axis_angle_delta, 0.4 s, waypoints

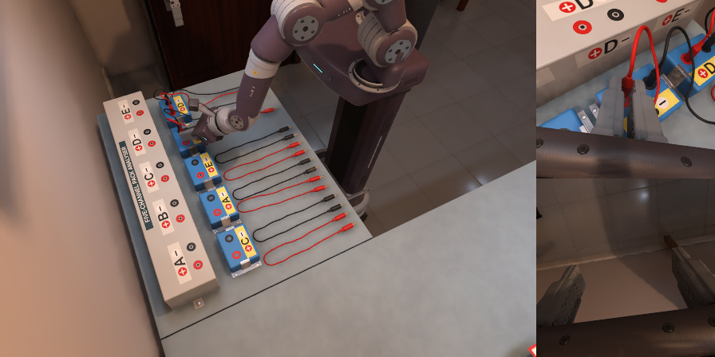R 398 -504 126, 0 0 -100, 0 100 0, 94. L 534 11 90, 60 -55 -58, -67 -74 0, 11. Base. Camera 613 705 870, -24 -49 -84, -90 44 0

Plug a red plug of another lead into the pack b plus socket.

right position: 0.0 0.0 0.0
left position: 0.0 -0.1 -0.5; rotation: 0.54 -0.28 0.79 0.1; gripper: 0.0
base: 0.0 0.0 0.0
